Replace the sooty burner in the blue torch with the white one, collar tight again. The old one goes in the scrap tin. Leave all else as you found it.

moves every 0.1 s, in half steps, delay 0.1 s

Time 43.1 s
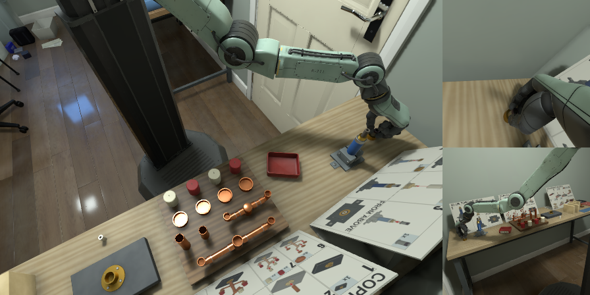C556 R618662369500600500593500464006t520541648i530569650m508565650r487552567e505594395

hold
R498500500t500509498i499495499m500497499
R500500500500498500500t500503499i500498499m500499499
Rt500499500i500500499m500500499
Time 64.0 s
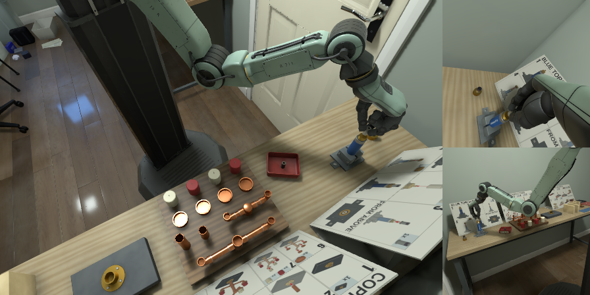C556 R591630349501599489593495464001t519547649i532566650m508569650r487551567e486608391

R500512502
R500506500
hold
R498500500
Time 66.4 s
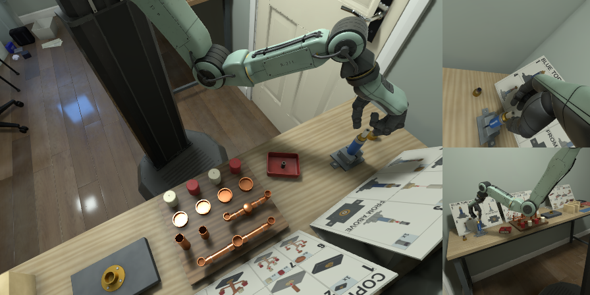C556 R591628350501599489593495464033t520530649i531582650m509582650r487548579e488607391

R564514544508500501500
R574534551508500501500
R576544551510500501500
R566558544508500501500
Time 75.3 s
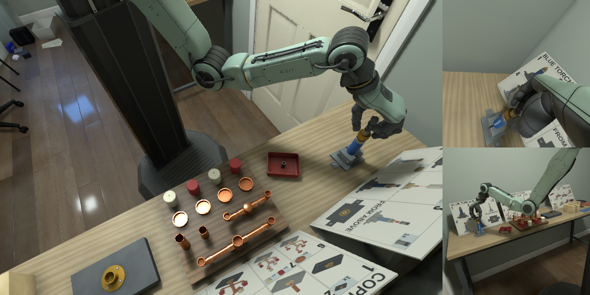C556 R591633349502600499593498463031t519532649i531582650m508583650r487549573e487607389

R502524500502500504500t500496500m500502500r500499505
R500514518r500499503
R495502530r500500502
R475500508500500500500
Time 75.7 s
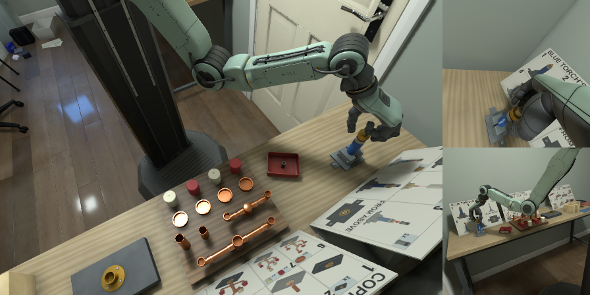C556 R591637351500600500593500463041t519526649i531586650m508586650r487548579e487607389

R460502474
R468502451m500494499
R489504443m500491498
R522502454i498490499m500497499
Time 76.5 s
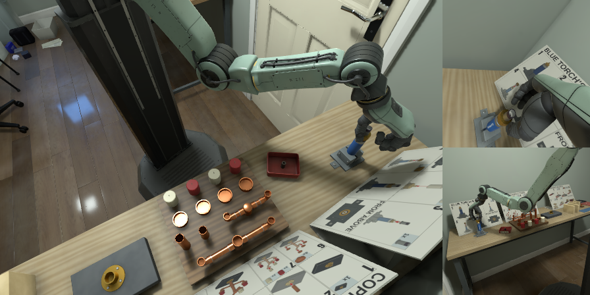C556 R596637343499600500593501463043t514523648i531585650m508585649r487548580e491603385

R505498555t510505500
R478500548t513510500
R447502529t507509499
R442502493t500502500
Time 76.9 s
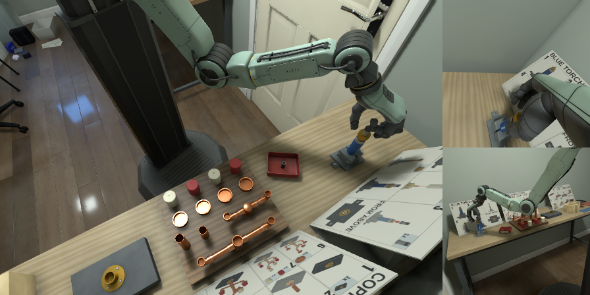C556 R593637354500600500593500463040t521526648i531586650m508586649r487548580e489606390

R458498458t498499500
R473502439
R491504441t499499500m499488498
R522504454i497490499
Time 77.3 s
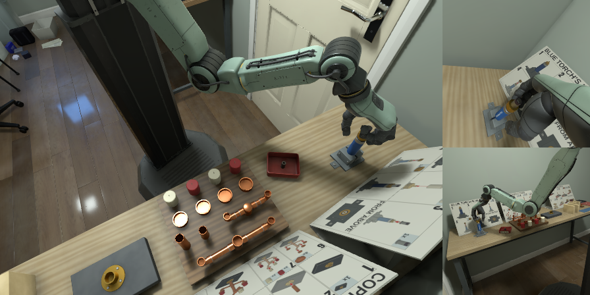C556 R587637346500600500593500464044t520527648i532593650m508587650r487548580e483609388

R554500479m500499500
R557498513i500499500m500502500
R542500542
R521500552
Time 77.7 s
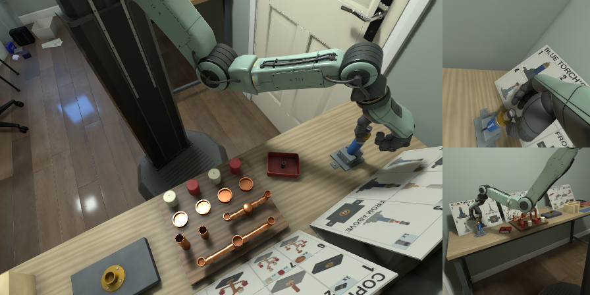C556 R596637343499600500593501463043t514523648i530585650m508585649r487549580e491603385

R507498557i500501500
R478498548t513511500
R445502527t507509500
R443502491t501502500
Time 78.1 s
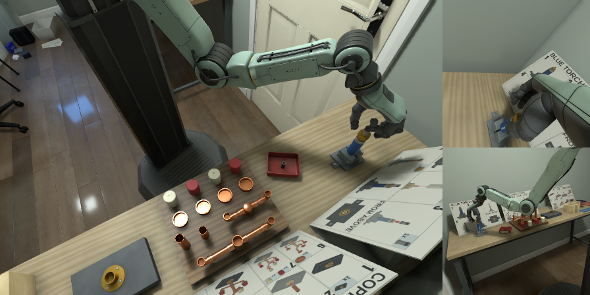C556 R593637354500600500593500463040t521527648i531586650m508586649r487549580e489606390

R458500458t498499500
R473504441m499491499
R491504441m499488498
R522504454t499499500i498490499m500496499
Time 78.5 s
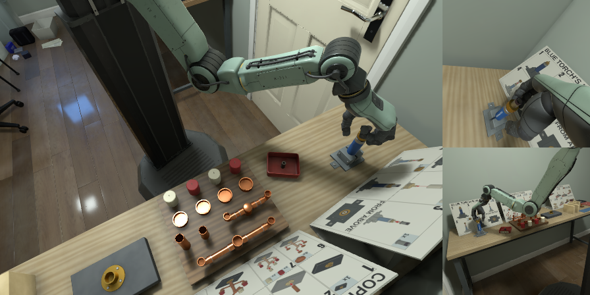C556 R587637346500600500593500464044t520527648i532593650m508587650r487549580e483609388

R554498479m501500500
R557498515i500499500m500502500
R540500542i500501500
R522500550m500501500
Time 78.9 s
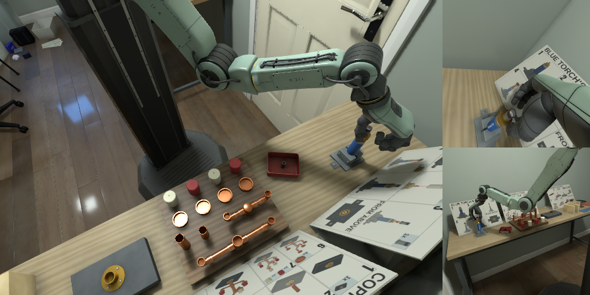C556 R596637344499600500593501463043t514523648i531585650m508586649r487549580e491603385

R507500555t510505501
R478500548t513511500
R445502529t507510499
R442500493t500502500
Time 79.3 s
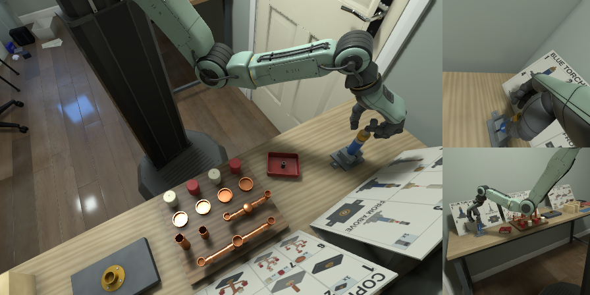C556 R593637354500600500593500463040t521527649i531586650m508586649r487549580e489606390

R458500458t498499500
R473504439t497498500m498491498
R491504441m498488498
R522502454i497490499
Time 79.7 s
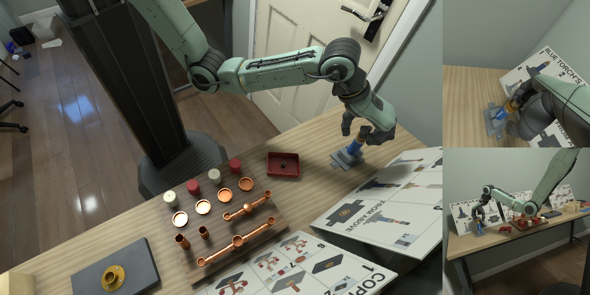C556 R587637346500600500593500464044t520527648i532593650m508587650r487549580e483609388

R554498479m501500500
R557498513i500499500
R543500540i501501500
R521500552m500501500
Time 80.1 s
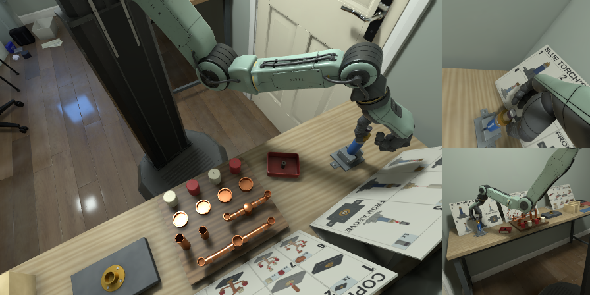C556 R596637343499600500593501463042t514523648i530585650m509585649r487549580e491603385

R507500557t510505501
R478500548t514511501
R447502529t508509500
R442502493t501502500
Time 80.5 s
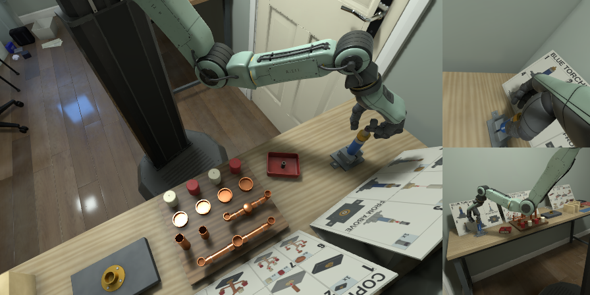C556 R593637354500600500593500463040t521527649i531586650m508586649r487549580e489606390

R456498458t498499500
R473502439t497498500m498492499
R491504441i498496500m498487498
R522504454i497491500m500495499
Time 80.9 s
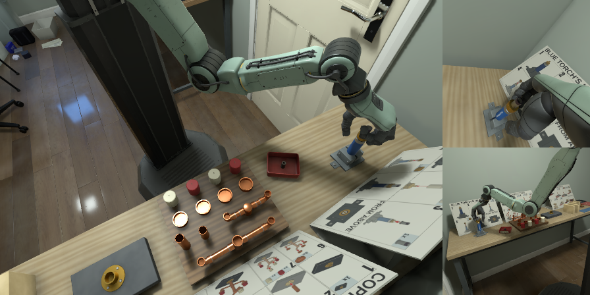C556 R587637346500600500593500464044t520527649i533593650m508587650r487549580e483609388

R552500477i498493500m501500500
R557498513i500499500
R542500542
R521500552i501502500
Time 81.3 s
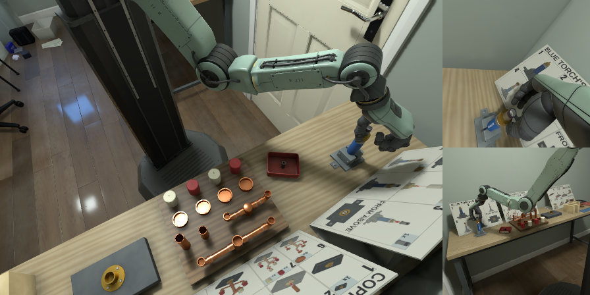C556 R596638343499600500593501463043t514523649i530585650m509585650r487549580e491603385

R505498555t510506500i500501500
R478498548t512511500
R447502527t506508499
R442502493t500501500
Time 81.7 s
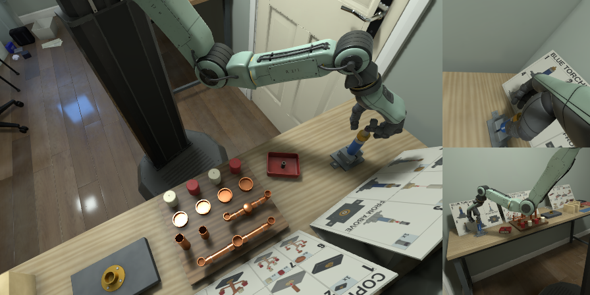C556 R593637354500600500593500463040t521527649i531586650m509586650r487549580e489606390

R456500458t498499500
R473504441m498492498
R487504443m498488497
R492502461i498490499m499495499
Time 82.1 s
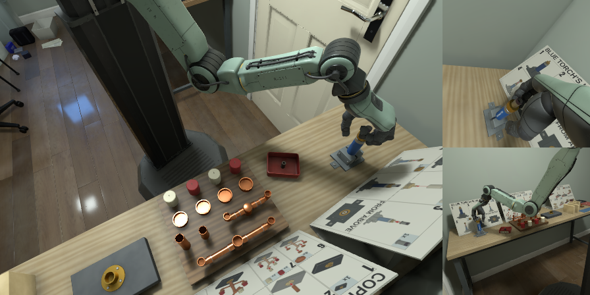C556 R587637346500600500593500464044t520527649i532594651m508587650r487549580e483609389

Ri499492499m500499500
R500498500i500499499m500502500
Ri500501500m500502500
hold
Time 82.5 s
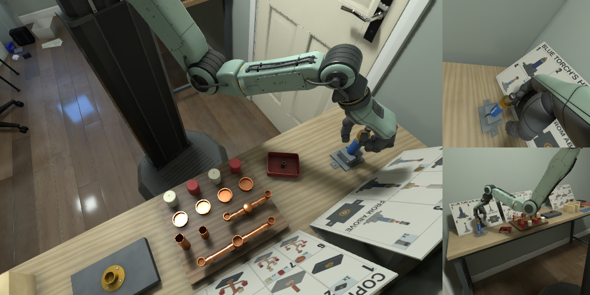C556 R586637343500600500593500463039t520526649i531584649m508586649r487549580e483608386

hold
R531500493
R561500490
R559500513
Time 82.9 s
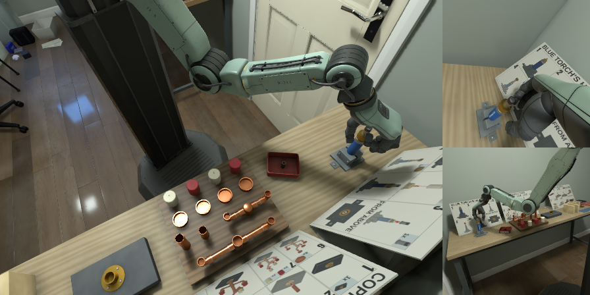C556 R590637342500600500593500463040t520526649i531586650m508586649r487549580e486607385

R539500540
R519498552
R505500557t510505501
R477500550t514511500
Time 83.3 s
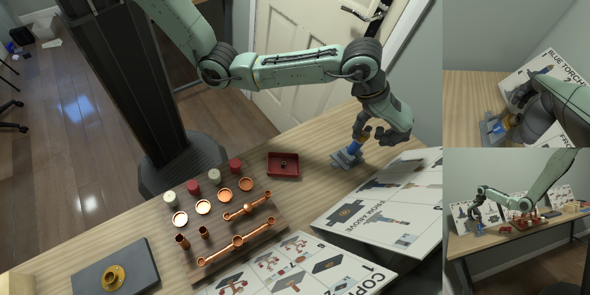C556 R596637349499600500593501464049t512517649i531586650m508586649r487549580e491603387

R447502529t508509499
R443502491t500502500
R456500458t497499500
R473504441t497498500m499492499
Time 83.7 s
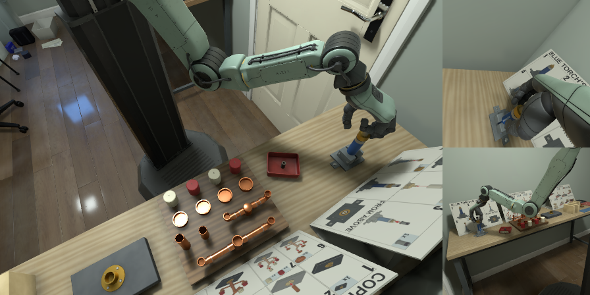C556 R588637352501600499593499464044t522528649i531586650m509596651r487549580e484610391

R491506441m499488498
R522504454i498491499m500495499
R552500477i499494499m501500500
R555498513i500499500m500502501
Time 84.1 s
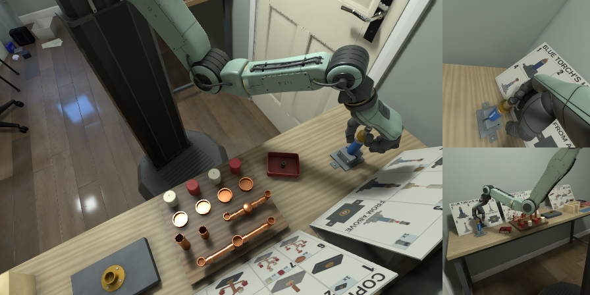C556 R590638341500600500593500463039t520526648i531585650m508584649r487549580e486607385

R540500542i500501500
R521500552m500501500
R507498557t510506501
R478500548t513511500
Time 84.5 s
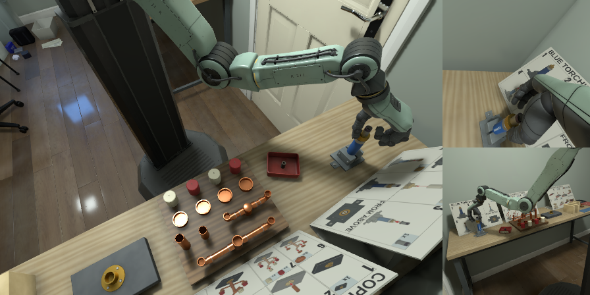C556 R596638349499600500593501464049t513517649i531586650m508586650r487549580e491604387

R445504527t506509500
R443502491t500501500
R456498458t498499500
R473502441m499492498
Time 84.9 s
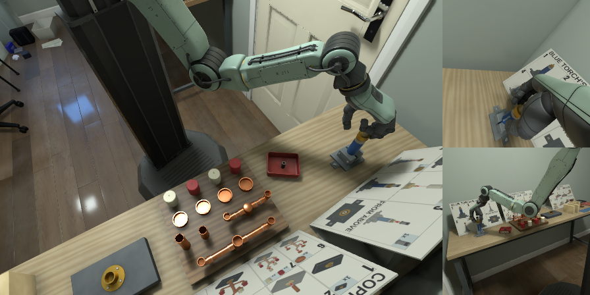C556 R588637352501600499593499464044t521528649i531586650m509596652r487549580e484610391

R491504441m499488498
R522504454i498490499m499495499
R554500479m499500500
R557498513i500499500m500502500
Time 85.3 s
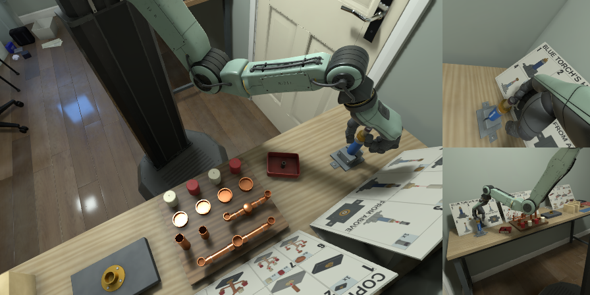C556 R590638341500600500593500463039t520527649i531585650m508584649r487549580e486607385

R540500542i500501500
R521500552t502501500
R507498557t510505500
R478500548t513511500
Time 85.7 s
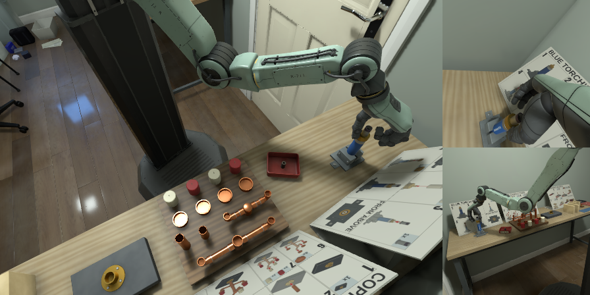C556 R596638349499600500593501464049t513517649i531586650m508586649r487549580e491604387

R447502527t506509499
R442502493t500502500
R455500460t498499500
R473504441m499492498
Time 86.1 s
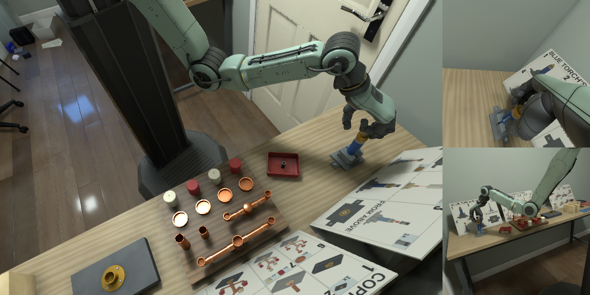C556 R588637352501600499593499464044t521528648i531586650m509596651r487549580e484610391

R491504441m499488498
R522504454i497491499
R552500477i499494499m500500501
R555498513i500499500
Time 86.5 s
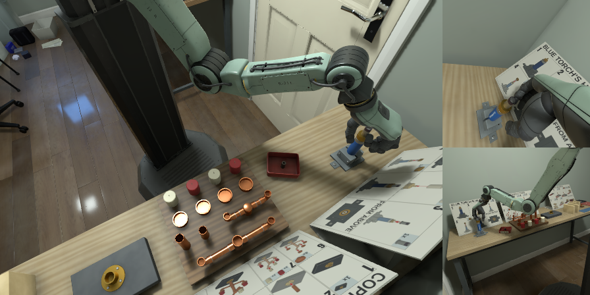C556 R590638341500600500593500463039t520527648i530585650m508584649r487549580e486607385

R540500542
R521500552i500501501m500501500
R507498557
R479500552t516508501
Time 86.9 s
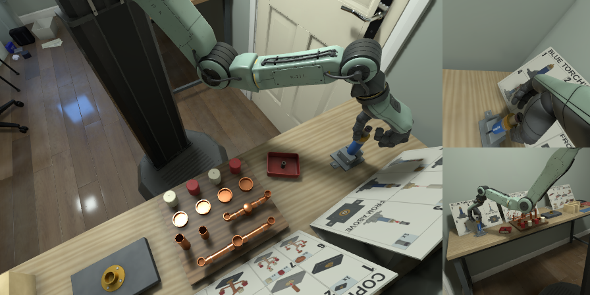C556 R596638348499600500593501464048t509518648i531586650m508586650r487549580e491604387

R449502533t511510500
R442502495t502502500
R458498456t498499500
R480504436t496498500m499492498
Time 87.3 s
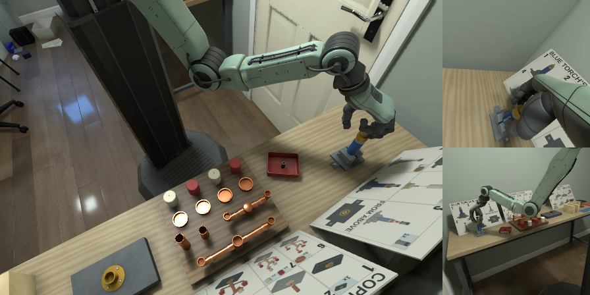C556 R588638353501600500593499464044t523528649i530586650m509596652r487549580e484610391

R501504442i499497499m499488497
R518502484i498493498
R529498529m500499500
R523500534m500502501
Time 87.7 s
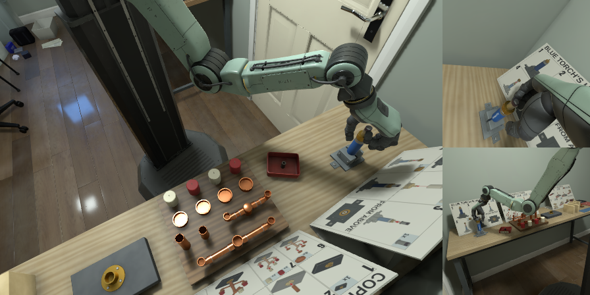C556 R590638346500600501593500464039t519526649i531585649m508584649r487549580e486607387

R511500515i500501501
hold
hold
hold
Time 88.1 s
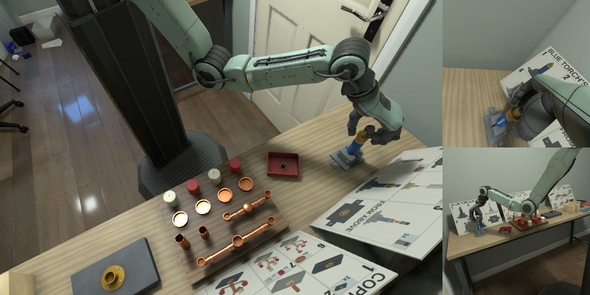C556 R592638349500600500593500463041t519526649i531586650m508586650r487549580e487607388

hold
hold
R500500502
hold
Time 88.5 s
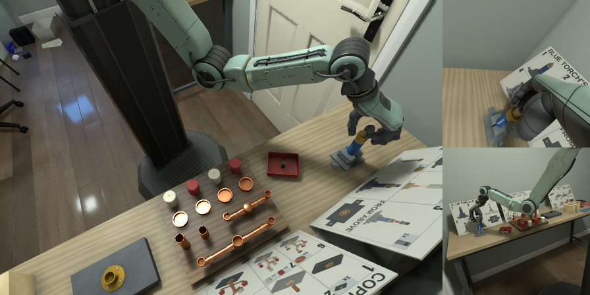C556 R592638349500600500593500463041t519526649i531586650m508586650r487549580e487607388

hold
R500498500500498500500t500502500i500497500m500498500
Rt500505500i500494500m500494500
R500500500t500508500i500491500m500491500
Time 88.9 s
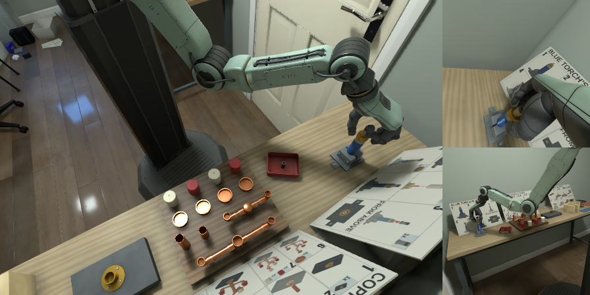C556 R592638349500600500593500464038t519527649i531584650m508585650r487549580e487607388

R500500500500502500500t500510500i500494500m500490500
Rt500509500i500494500m500494500
Rt500500499i500498499m500499499
Rt502518494i499490497m500490495r500500498
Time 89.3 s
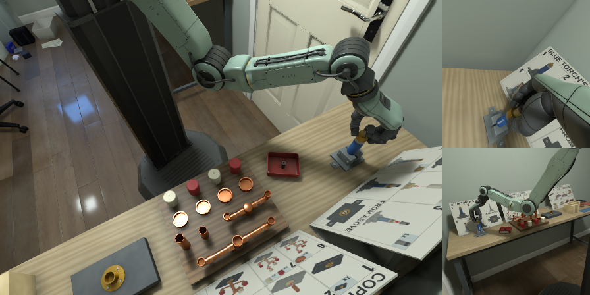C556 R592638349500600500593500463023t519534649i531576650m508577651r487549580e487607388

R502500500500502500500t504537485i497482493m499481491r500500496
R500498500500516500500t506549475i496476490m499475487
R500498500500530500500t506544479i497481492m499478489r500500496
R500498498500538500500t507548476i497479491m497475487r500500497
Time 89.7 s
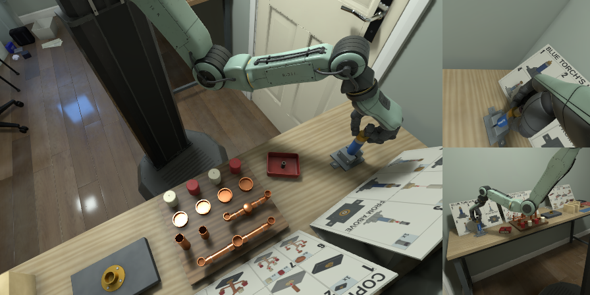C556 R592638349500600500590500456019t518536648i530572649m511577649r487549576e487607389

R500498498500540500500t509547476r500500497
R500498498500538500500t509544479i497482493m497475488r500501497
R498498496500538500500t510540481i498484493m500477489r500501497
R498498496498540500500t510537484i498485494m501479490r500501497
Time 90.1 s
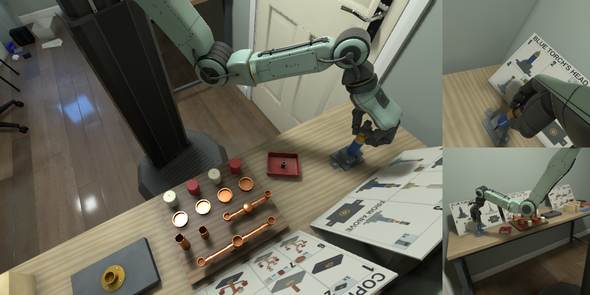C556 R592638350500600501573500432017t515537647i530572649m505576649r487549572e489607392

R500498496498540502500t510535485i497486494m501481491r500501497
R500498498500540502500t511533486i496487495
R498498496500540500500t512532488i497488496m500482492r500501498
R498498498500538500500t513531488i497488496r500501499
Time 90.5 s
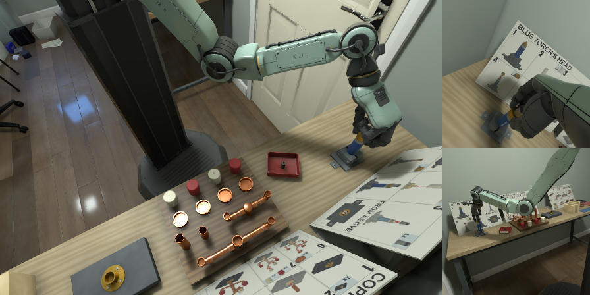C556 R592638349500600500550500413018t514537647i531572649m507577649r487550568e493605395

R498498498500538502500
R498498498500540502500t514531488
R498498500500538502500
R498498500500524502500t516530489m500483493
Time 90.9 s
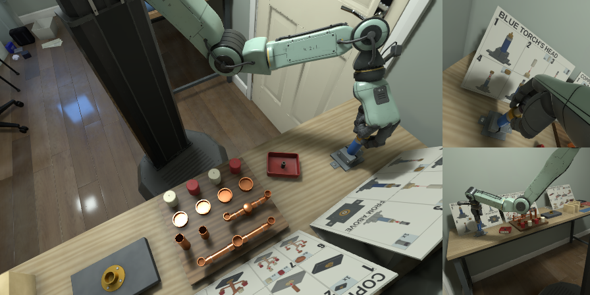C556 R592638349501600500524500403018t512537647i531573649m507576649r487551567e498601396

hold
Rt518530488
Rt510531488m500482492
R496500498500504500500t509535485i497485494m500480490
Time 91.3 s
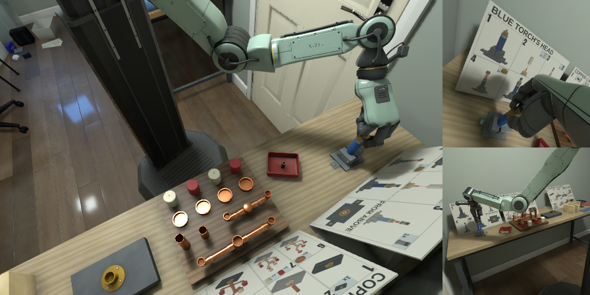C556 R592638349500600500517500402018t520537648i531572649m507577650r487551567e500599397

R496500498500518500500
R496500498502534500500
R496500498502540500500m499479490
R494498499500540502500t502535485i496484494m499475489
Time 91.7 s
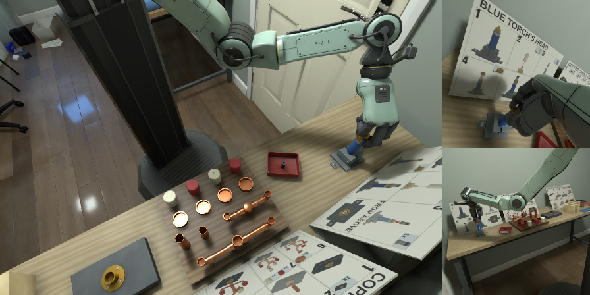C556 R593638349501600500501500400012t528542646i531569648m508577649r487551567e503596397

R490498503500540502500t494526489m499474489
R489498509502536502500t491513495m500482493
R493498515502522502500t490508497i499490496m501485494
Rt489502500i499491497m502489496
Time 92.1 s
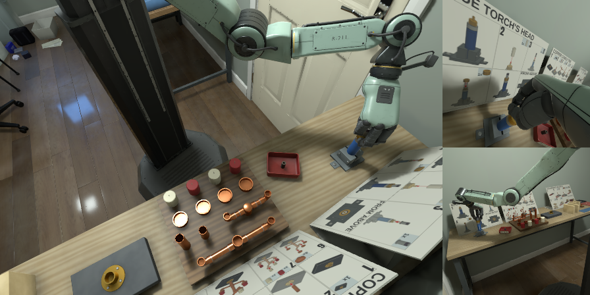C556 R593638347501600500474500403000t534560640i529567648m506570649r487551567e511587396

Rt488495503i499494499m500491497r500501499
Rt487490505i499495499m500493498
Rt490487506i500496499m500495498
R499500510t489482506i501500499m500500499r500499503
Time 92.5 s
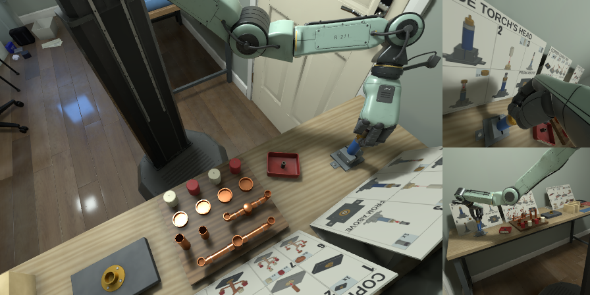C556 R593638347500600499472499404000t534560641i530570650m508571650r487552567e512586396

R504498502t487470507i501512500m500512500r500497507
R510494501t486462507i501519500m500520500r500499509
R508494499t487466505i500519500m500518500r500498509
R506484497t491478501m500510500r500499506
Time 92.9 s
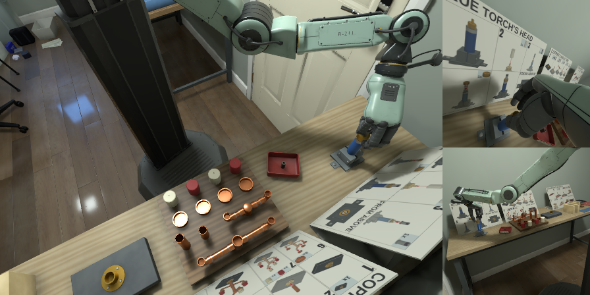C556 R594636347500600500473500404037t523529648i531585650m508587650r487550575e514584395

R507472495t497493500
R504462496t500501500
R500454498t501503500
R498446504500494500500
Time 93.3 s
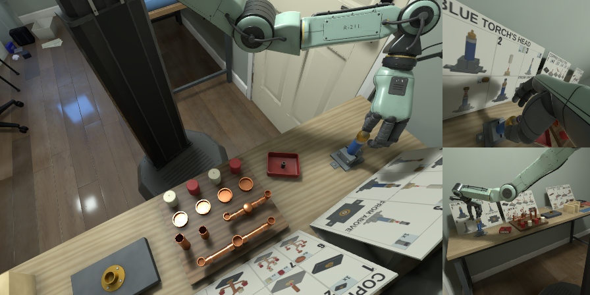C556 R595630346500600500473500404055t519518649i531592650m508592650r487549579e516581394

R497440510500484500500
R492444519500474500500
R485450527500468500500
R479462536500466502500
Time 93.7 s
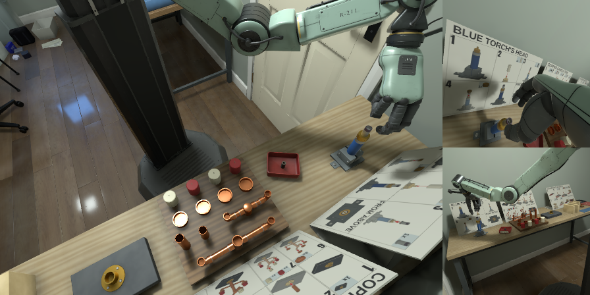C556 R594617349501600500487500401054t519519649i531592650m508592650r487549579e514584395

R478472540500466502500
R480484538500470502500
R483492531502478500500
R490498517502490500500
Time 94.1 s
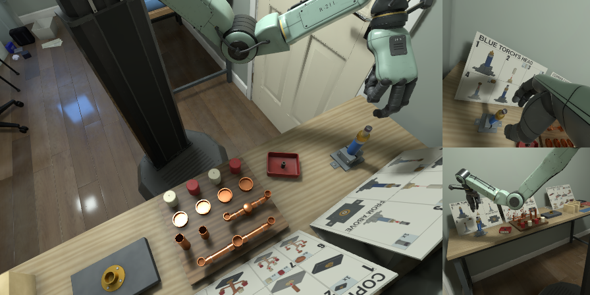C556 R590611357500600500511500401054t519519649i531592650m508592650r487549579e507593399

hold
hold
hold
hold
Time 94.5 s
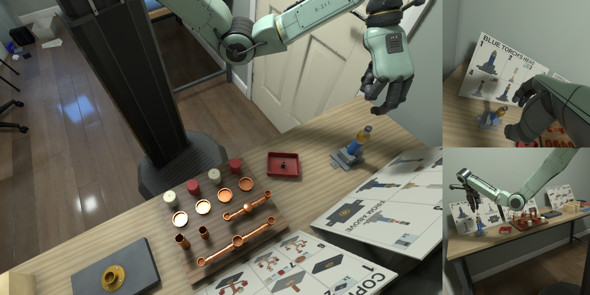C556 R589611358500600500514500401054t519519649i531592650m508593650r487549579e505595400

hold
hold
hold
R500500498
